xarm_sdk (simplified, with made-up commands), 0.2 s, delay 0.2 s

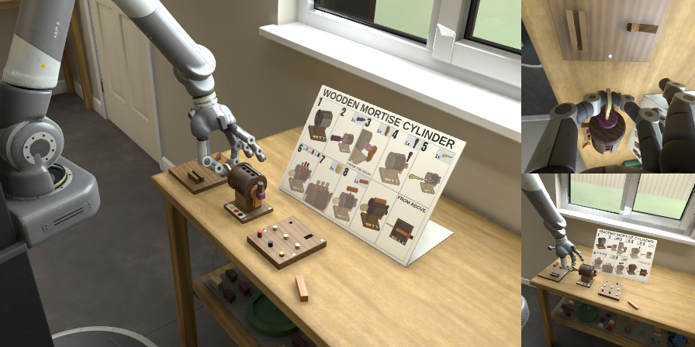R 485 -155 879, 7 -27 -96, 97 -21 13, 0, tips 0 -12 175, 30 94 176, 0 10 177, -30 94 176. Camera -364 -1014 1597, 64 56 -52, 66 -75 0
arm.set_servo_cartesian([485.0, -155.1, 879.0, 172.3, 14.3, 76.1])
arm.set_gripper_position(0)
arm.move_thumb(0.0, -11.9, 174.8)
arm.move_index(30.3, 94.3, 176.1)
arm.move_middle(0.0, 10.1, 177.3)
arm.move_ring(-30.3, 94.0, 176.0)

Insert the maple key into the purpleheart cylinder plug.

arm.set_servo_cartesian([477.3, -190.2, 879.4, 172.6, 14.6, 76.4])
arm.move_thumb(0.0, 14.8, 159.8)
arm.move_index(30.3, 94.1, 176.2)
arm.move_middle(0.0, -30.5, 150.3)
arm.move_ring(-30.3, 94.1, 175.9)
